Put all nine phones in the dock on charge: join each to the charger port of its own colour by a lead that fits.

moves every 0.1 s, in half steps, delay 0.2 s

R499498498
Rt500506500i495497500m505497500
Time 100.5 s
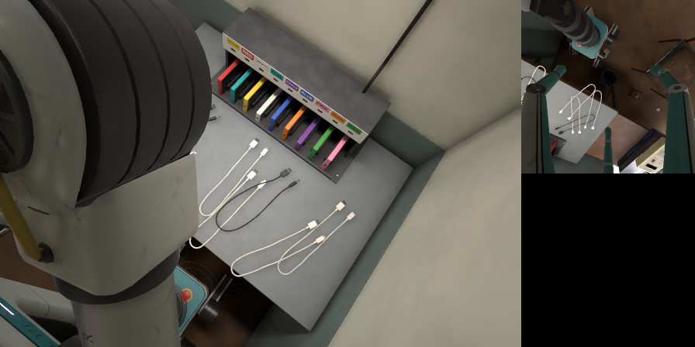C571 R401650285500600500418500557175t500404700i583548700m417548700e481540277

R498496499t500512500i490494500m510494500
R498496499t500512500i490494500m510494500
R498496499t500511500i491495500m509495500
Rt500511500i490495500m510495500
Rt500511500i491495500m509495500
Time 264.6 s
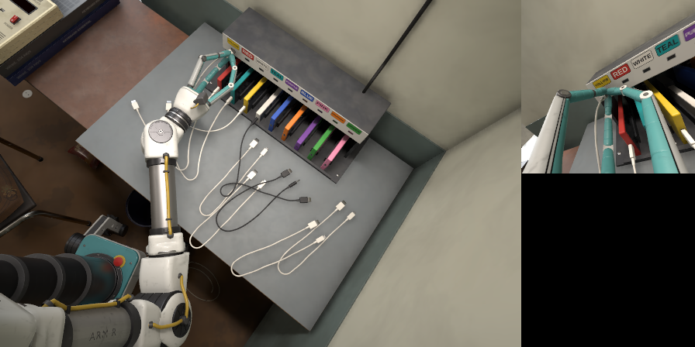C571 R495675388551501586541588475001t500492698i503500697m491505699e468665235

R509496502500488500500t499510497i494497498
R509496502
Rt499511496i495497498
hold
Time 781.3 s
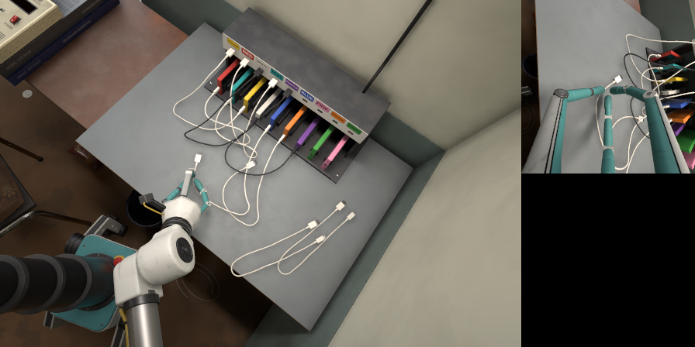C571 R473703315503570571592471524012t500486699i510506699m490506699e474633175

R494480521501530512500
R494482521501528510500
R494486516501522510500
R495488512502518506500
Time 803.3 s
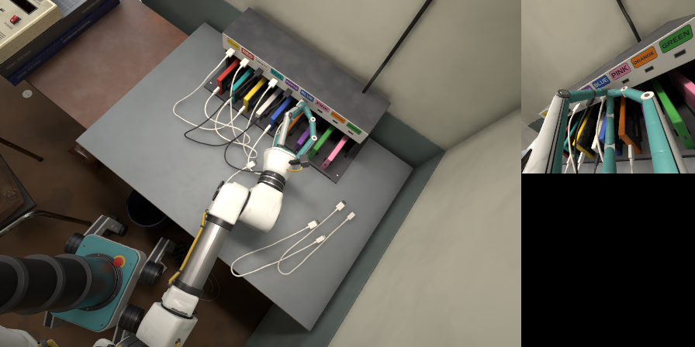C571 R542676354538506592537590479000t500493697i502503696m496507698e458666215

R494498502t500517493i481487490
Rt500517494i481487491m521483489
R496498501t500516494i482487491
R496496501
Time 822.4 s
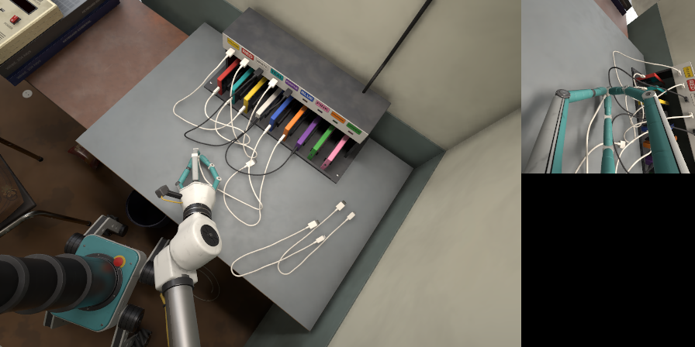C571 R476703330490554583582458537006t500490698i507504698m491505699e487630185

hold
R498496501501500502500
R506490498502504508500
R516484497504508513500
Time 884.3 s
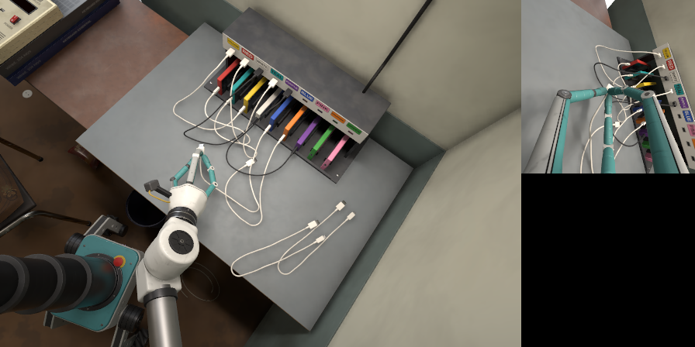C571 R479691326508553584591462515002t500492699i505502698m493505699e482629179

R585442513509530510500
R591448517509532510500
R592456523509532510500e507512517
R594462529507532510500e514516527
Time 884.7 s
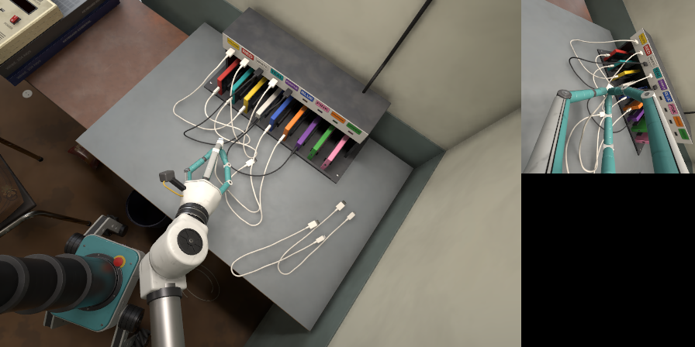C571 R494680327520550584595468497002t500492699i505502698m493505699e481628177

R594468535507530510500e517520537
R593472541507530510500e517528545
R589478547509530510500e516536556
R587486554509532510500
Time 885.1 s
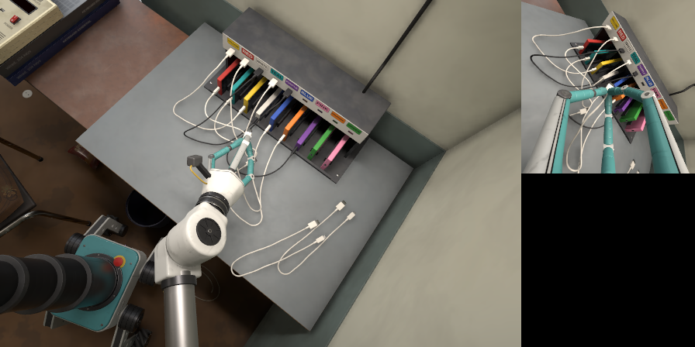C571 R508675330530548582595473482002t500492699i505502698m493505699e483630181

R583492561509532510500
R578496567507530510500
R564500562507526508500e509546581
R550502556504522507500e505538574
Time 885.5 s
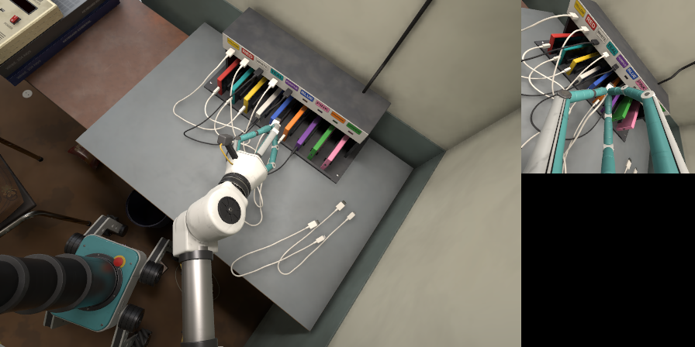C571 R523672338541546579591480465002t500492699i505502698m493505699e485637191

R534504544504516505500e500530558
R522502533503512503500e498526544
R513502521e498516528
hold
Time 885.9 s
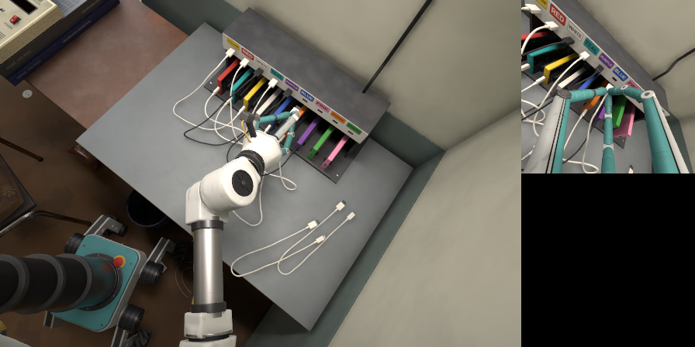C571 R534673346549546574587485453002t500492699i505502698m493505699e486644203

hold
hold
hold
hold
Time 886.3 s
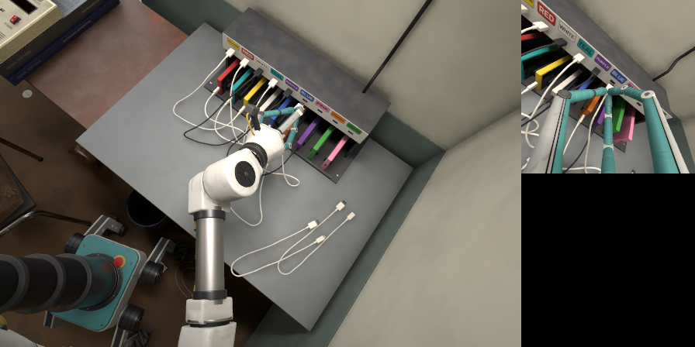C571 R536674349550546573585486450002t500492699i505502698m493505699e486646207

hold
R497496497
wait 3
R496496499
hold
hold
R499498502502502501500
R502498508505502503500
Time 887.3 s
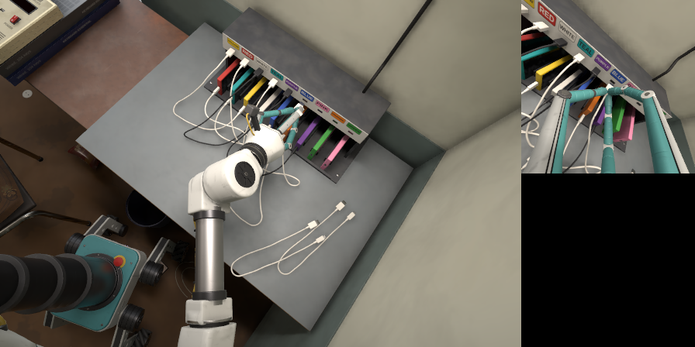C571 R536673349550546573585486450002t500492699i505502698m493505699e486646207

R503500510506502500500
R503502510506502498500
hold
R501500504
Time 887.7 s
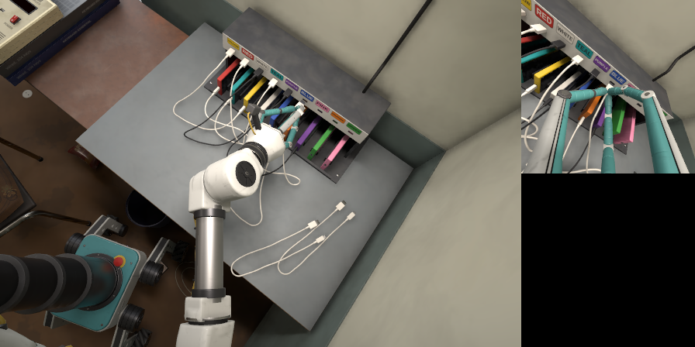C571 R536674350551544574585488449002t500492699i505502698m493505699e484649208

R499498502502500499500
hold
hold
R498496499
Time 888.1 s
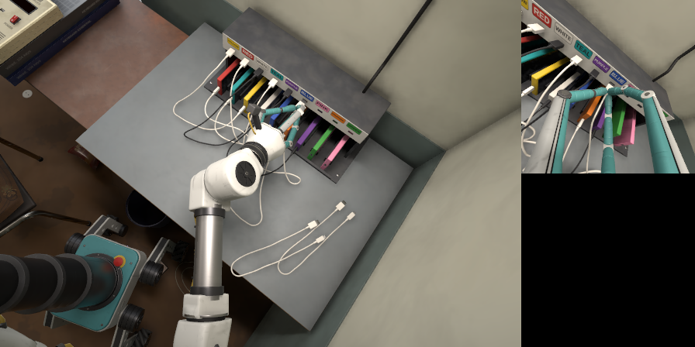C571 R537674351551543574585488448002t500492699i505502698m493505699e483650209

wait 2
R500496500
R500498500
R502498501
R501500502
hold
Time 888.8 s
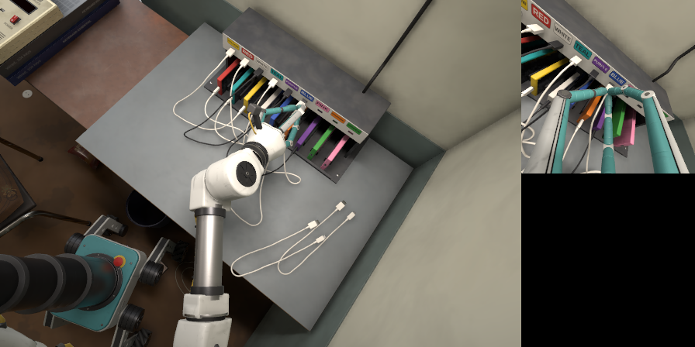C571 R537674351551543574585488448002t500492699i505502698m493505699e483650209

hold
hold
hold
hold
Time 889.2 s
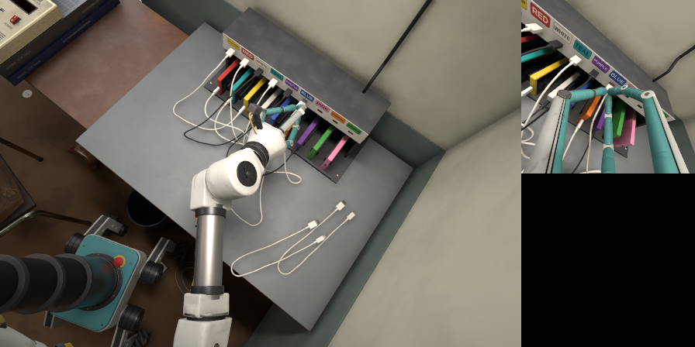C571 R537674351551543574585488448002t500492699i505502698m493505699e483650209

R501496502498500501500
R501494504
R502494506497500503500t500504499i496498499m507495497
R502494506i495498499m508495497
Rt500505498i494497498m509494496
hold
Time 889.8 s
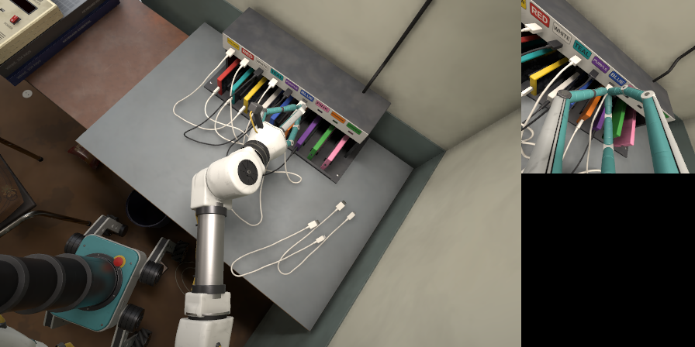C571 R538674352551544574585488448002t500491699i505502698m492505699e485649210

hold
hold
hold
R502496506t500509497i491495496m514493494
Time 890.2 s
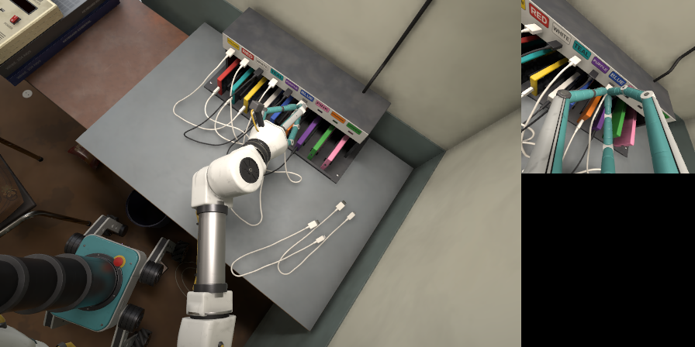C571 R538674352551545574585489449002t500491698i505502698m492504699e485648210

R504496505498500501500i490495496m515492494
R504494507t500510497i489495496
R505494509
R505496511
R507496510
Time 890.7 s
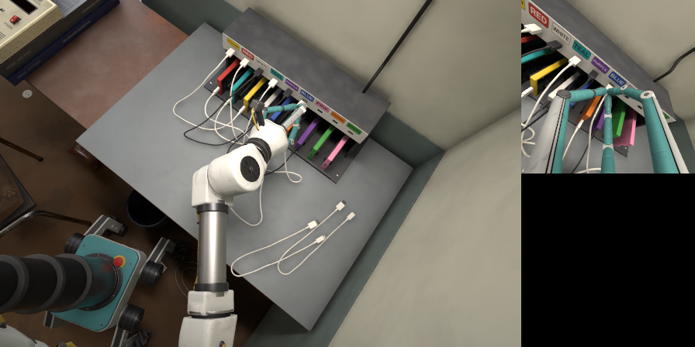C571 R538674352550546573585489449002t500491698i504502698m492504700e486648210

R507496508500500500500
hold
hold
hold
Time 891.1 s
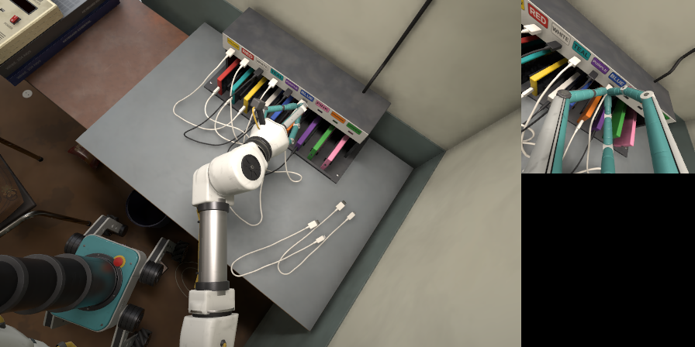C571 R538674352550547573585489449002t500491698i504502698m492504700e487647211

hold
R507496510499500498500t500512496i487493494m518490492
Re513492509
R510496512m519490492
R510496514500500500500
R513496515
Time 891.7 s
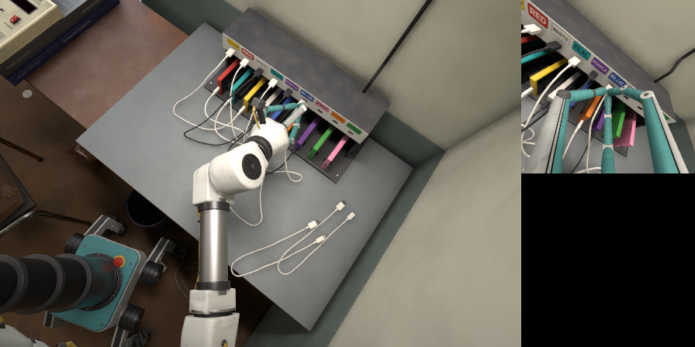C571 R538674352550547573585489449002t500491698i504502698m492504700e488646211

R513496515
hold
hold
hold
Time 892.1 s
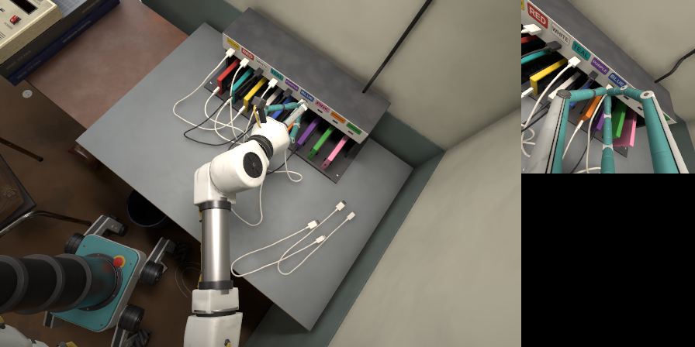C571 R538674353549548573585489449002t500491698i504501697m491503700e489646211

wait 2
R514496513
hold
R516496512
hold
R516496512
R510498507
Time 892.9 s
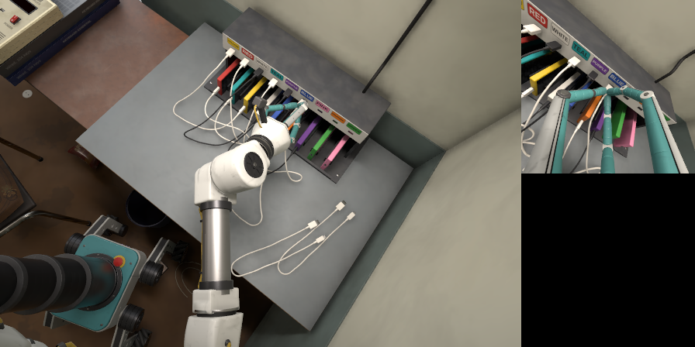C571 R539674353549548573586489449002t500491698i504501697m492504700e489645212

hold
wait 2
R506498505
R502498501
R498498499
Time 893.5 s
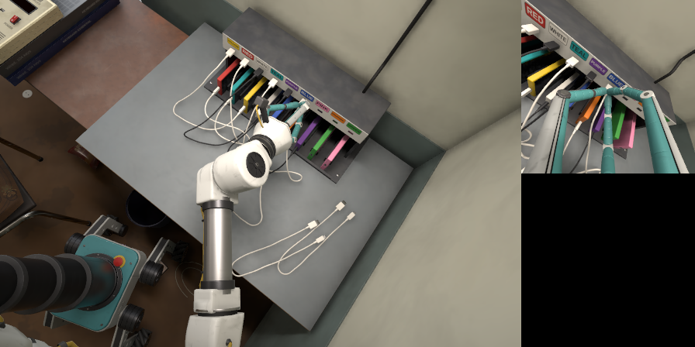C571 R539674353549548573586489450002t500491698i504501697m492504700e489645211

R494496495
R492496494
R491496492
Rt500510497i489495496m516491493
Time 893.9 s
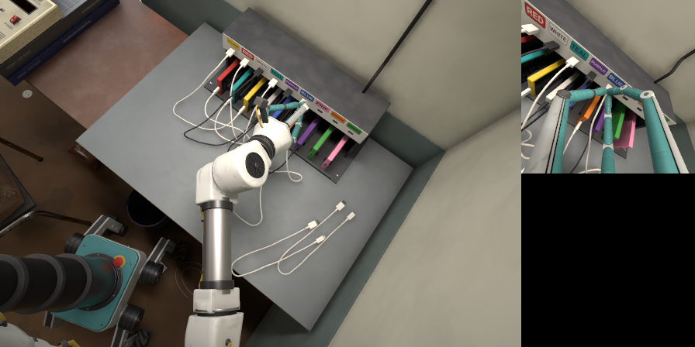C571 R539674353549547573585489449001t500492698i504501697m492504700e488646211

Rt500511496i487494495m517490492
Rt500512496m517489492
Rt500508497i491497497m510492495
R496498499t500504499i495499499m506495497
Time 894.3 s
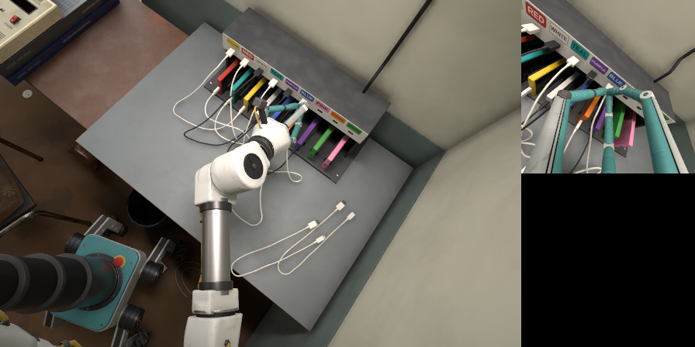C571 R538674352550547573585489449000t500493698i504500697m496504699e488646210

Rt500501502i499501502m502497501
hold
Rt500498500i496500501m503496500
Ri494498499m505495499
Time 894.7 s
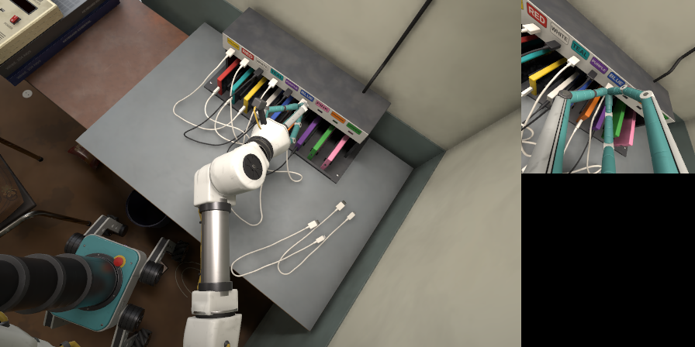C571 R538674352550547573585489449000t500493700i506502699m496504700e488646210

Ri493498499
Rt500502500i497500499m502497499
Rt500501500i499502499m500499498
Rt500498500i503504499m496501498
Rt500496500i505505499m493502499
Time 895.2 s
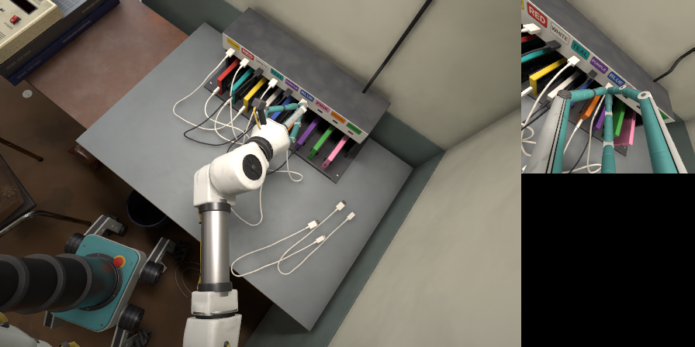C571 R538674352550547573585489449000t500491700i505501701m496504701e488646210

Rm493502500
Ri503502500m495502500
hold
R496498499m500501500
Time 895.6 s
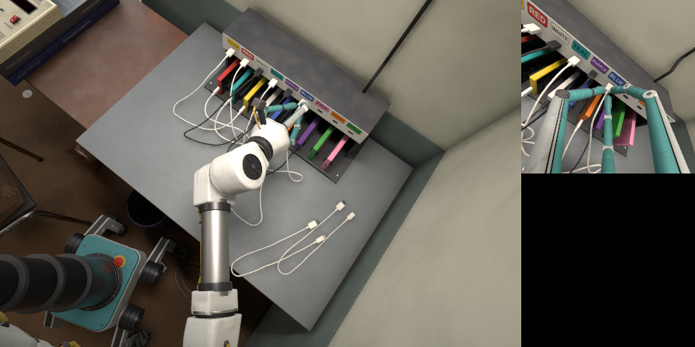C571 R538674352550547573585489449012t500487700i511506700m488506700e488646210

R496500499m501500500
R493502498
R493504498
hold
hold
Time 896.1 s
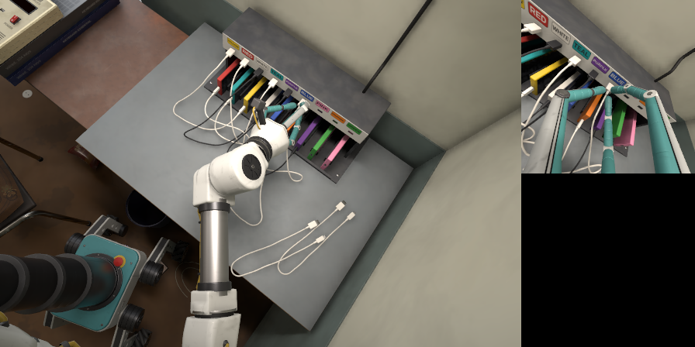C571 R538674352550547573585489449012t500487700i511506700m489507699e487647210

hold
Rt500503500i498498500m502498500
Rt500503499i496498499m503498499
Rt500508497i489494496m510494496
Rt500502499i498499499m502499499
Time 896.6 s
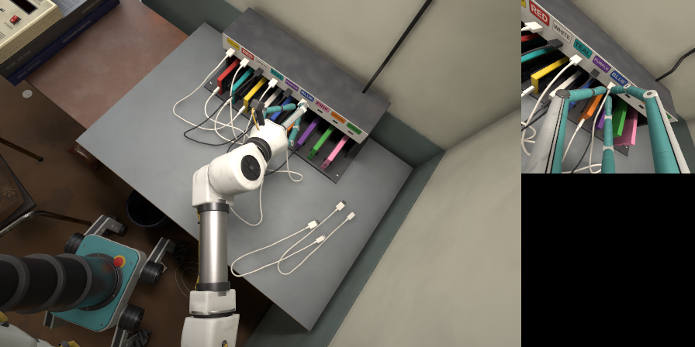C571 R537675352550547573585489449009t500489700i510505700m490506699e487647210

Rt500505499i494497498m507496498
hold
hold
Rt500505499i494496498
Rm507496497
Rt500505498
hold
R498496499t500505498
R495496497
R494496495
R494496493
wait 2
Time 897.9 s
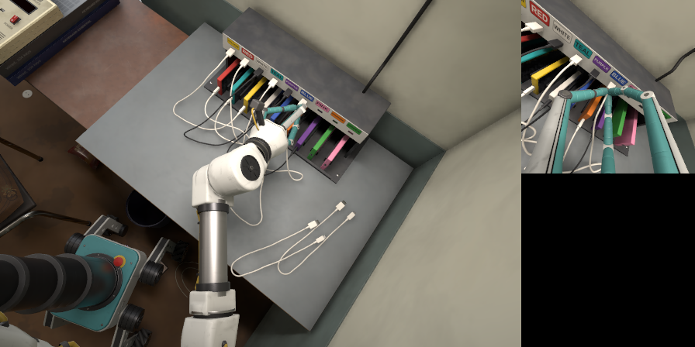C571 R537675352550547573585489449001t500493699i505503698m493504699e487647210

R494498495
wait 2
Rt500504499i495497498m506496498
R495498497t500498500i502501500m500500499
Rt500491501i509505501m493504501
Rt500489501i511506501m491505501
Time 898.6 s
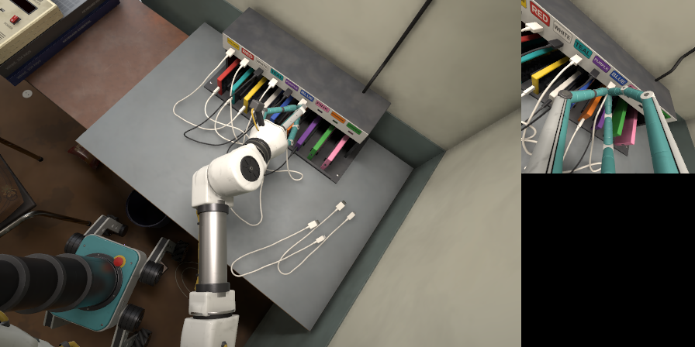C571 R537675352550547573585489449001t500493699i505503698m493504699e487647210

R494496495m491504501
R493494492m496502500
R491490484
R489486476e505484474
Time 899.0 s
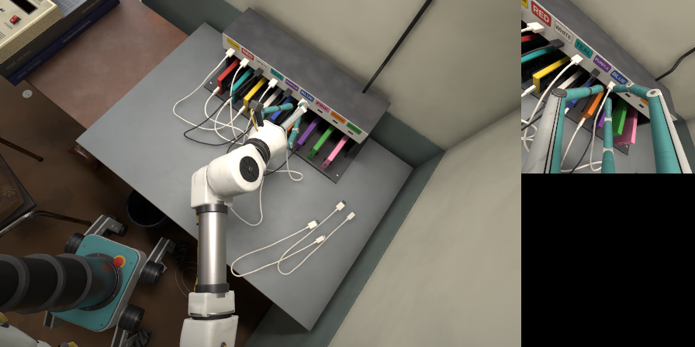C571 R537675351550547573585489449024t500482700i516509699m484509700e486647209

R485480465
R485474456t500503500i498499500m502499500
R489474447498502501500t500504499i496498499m504498499
R495474441496504501500t500509497i489494496m511494496
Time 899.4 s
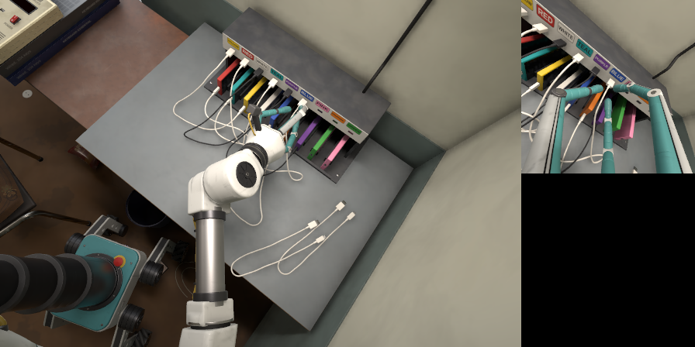C571 R535672346550547573585489449023t500482700i516509699m484509699e486645204

R501474433494506502500t500502500i498499500m501499500e505460444
R505474426493508504500t500498501i502501502m498501502e505454440
R509474416491510505500e502450435
R510476407491510505500e492452429
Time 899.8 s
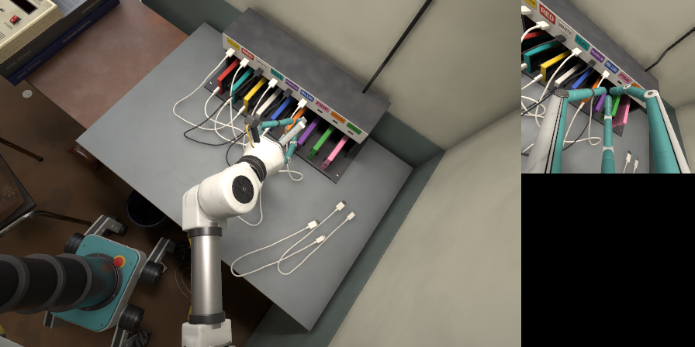C571 R535669336551550570584489447013t500487699i511506699m488506699e486639196

R512480400491512505500e482454424
R513486394491512505500e473454422
R516496391491512505500
R515506387489512505500
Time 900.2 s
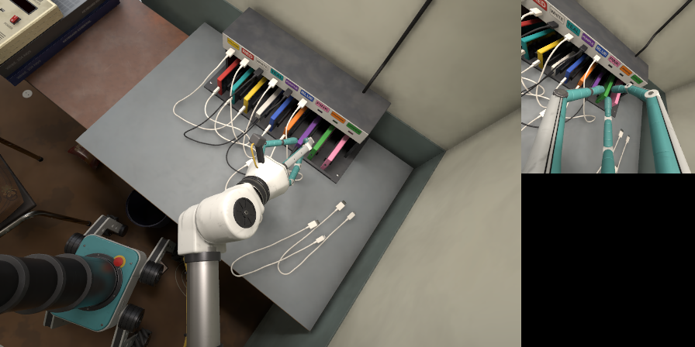C571 R537666323553554566582489443017t500485699i513507700m487507700e485634187

R517518387489512505500e446468424
R517528387489512505500e432484432
R518538391491510505500e420500442
R516544399490510503500e425504451
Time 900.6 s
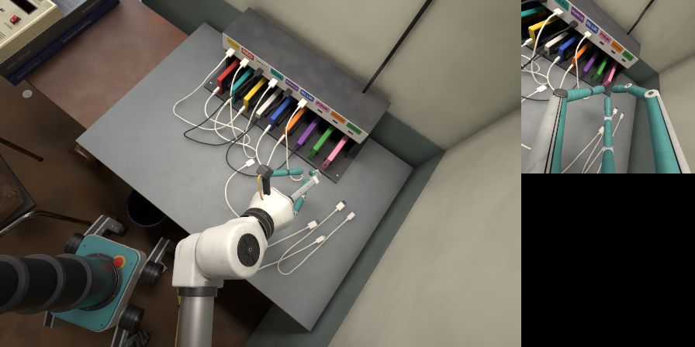C571 R540669302555560558578488439017t500485699i513507700m487507700e476627172

R510536428492508502500
R505520461
hold
hold
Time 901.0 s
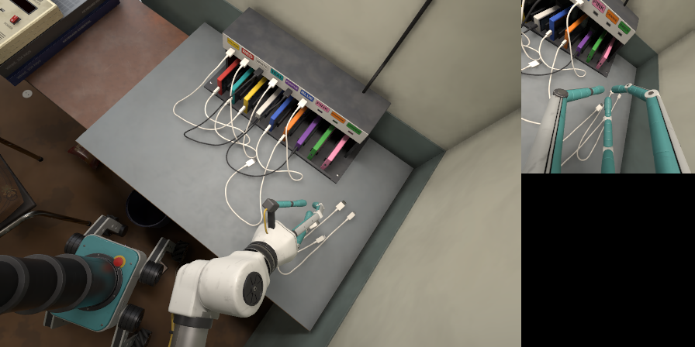C571 R542675289556563554576487436017t500485699i513507700m487507700e466628166

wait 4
R497498503
R497500505
hold
hold
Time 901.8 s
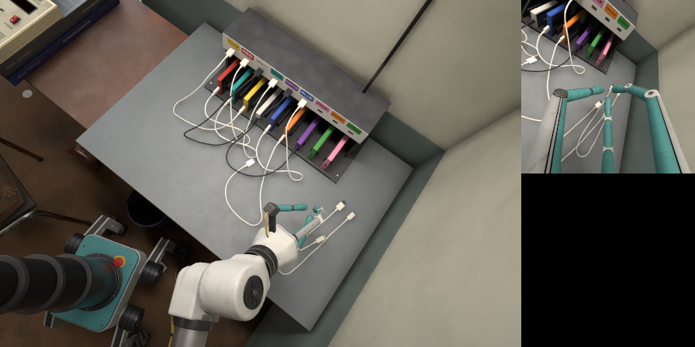C571 R542676288556563553575487436017t500485699i513507700m487507700e466628166

hold
hold
R501508489500502500500t500501500i497498499m503499499
R503520476498504501500t500507498i491495497m510495497
R506528465497504503500t500501500i497498499m503499499e472508490
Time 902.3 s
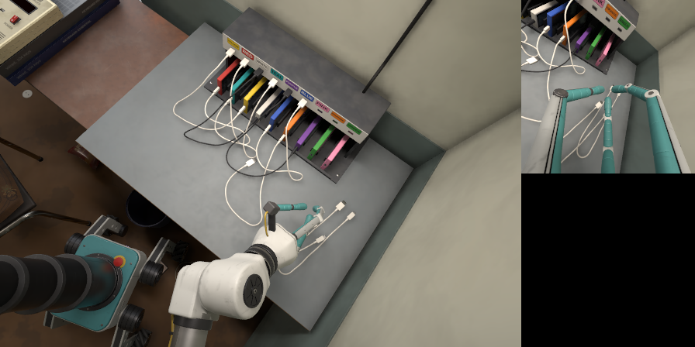C571 R542676289556563553575487436017t500485699i513507700m487507700e466628166

R507534458495504504500t500506498i492495497m508495497e462518492
R507546452495506504500t500498501i504502501m496502501e458520493
R508560448495508504500i504503502m496502502e458516493
R508568448494508502500
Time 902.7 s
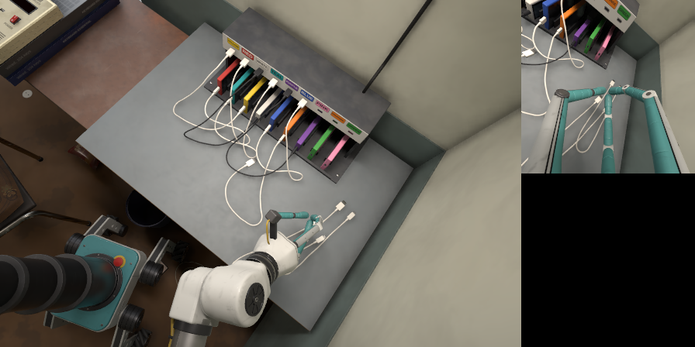C571 R543681283557565551574487434002t500491698i505503697m494503697e460631165

R509570452492506502500
R507568458492506502500
R507560467495506504500
R502542479
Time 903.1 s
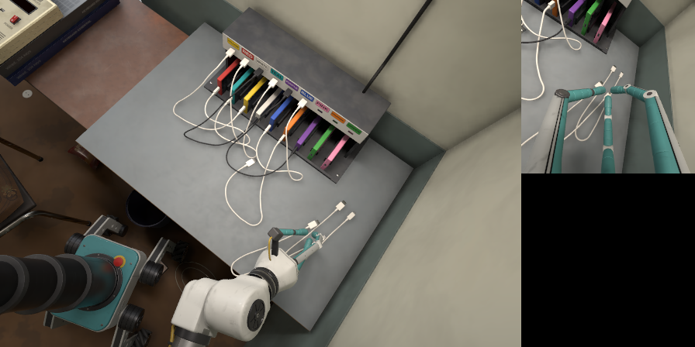C571 R545690275557567547572486432011t500488699i510506700m490506700e455633164

hold
hold
hold
hold
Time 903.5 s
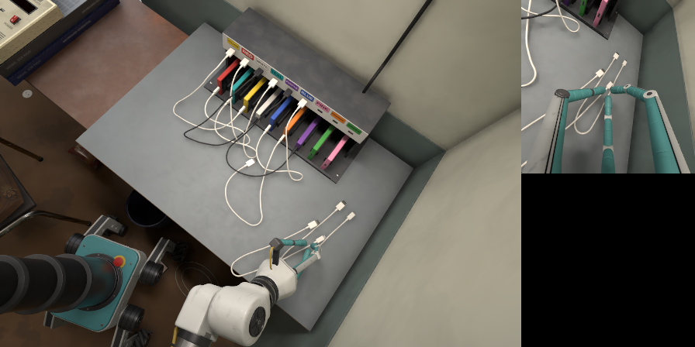C571 R545698271557569544570486430011t500488699i510506700m490506700e452635165

hold
R498498501
R500498500
R499498498
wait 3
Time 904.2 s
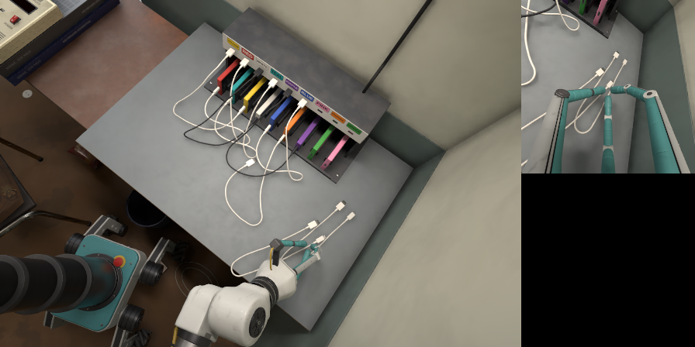C571 R546698270557569544570486430011t500488699i510506700m490506700e452635165

R509502508495498497500t500502500i497498500m503498500
R519506515490496495500t500501500i497498499m503498499e537500514
R531512526483492491500t500507498i491494496m509495496e555502525
R541516532480490489500t500499500i499499500m501500500e566504535
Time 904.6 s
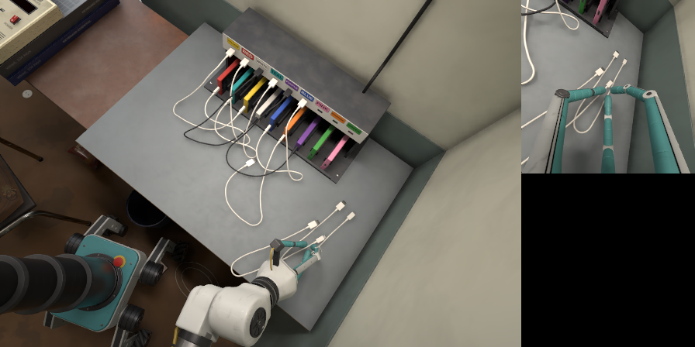C571 R547699271558569543571484431007t500489699i508505699m492505699e453635166

R541524534478490488500t500505498i494496498m506497498e566508541
R540530530477490486500t500499501i502502501m498501501
R528532523480492487500t500503500i496498499m504498499
R517528516483492491500t500508497i488494495m511494495
